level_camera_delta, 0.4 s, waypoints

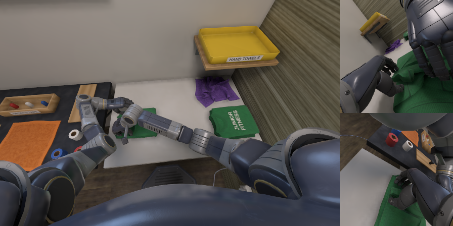R -248 654 239, 7 100 1, -100 7 7, 46, tips 15 15 124, 21 76 125, 4 76 125, -12 74 122, -29 76 110. L -249 653 383, 44 90 4, -86 43 -27, 46, tips 15 -16 124, 21 -76 125, 4 -77 125, -13 -74 122, -28 -78 110. Base. Head -6 60. Camera 1496, 0 87 50, 100 0 0

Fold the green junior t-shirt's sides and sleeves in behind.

R486499500498500520502t500500499i500502500m500503500r500503500l502503499 L481498497499500516502t500500500i500498500m501499500r500496500l501498499 B500500500
